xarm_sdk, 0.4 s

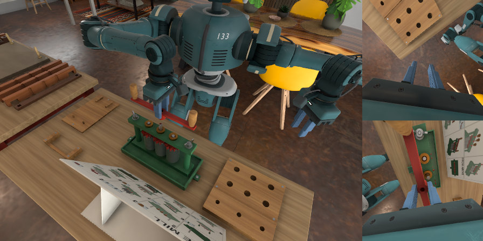R 433 -36 1036, 1 -1 -100, 99 -16 1, 26. L 313 387 1030, 1 0 -100, -85 -52 -1, 30. Base. Camera 846 181 1475, -66 -24 -72, -38 92 5
right.set_servo_cartesian([433.5, -35.7, 1036.4, 179.4, 0.4, 80.8])
right.set_gripper_position(202)
left.set_servo_cartesian([312.6, 387.3, 1030.2, -179.4, -0.4, -58.6])
left.set_gripper_position(231)
base.move(0.0, 0.0, 0.0)

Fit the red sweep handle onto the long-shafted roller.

right.set_servo_cartesian([435.6, -34.9, 1037.1, 179.3, 0.4, 80.8])
right.set_gripper_position(9)
left.set_servo_cartesian([312.1, 387.4, 1030.6, -179.4, -0.4, -58.6])
base.move(-0.1, -0.2, 0.0)
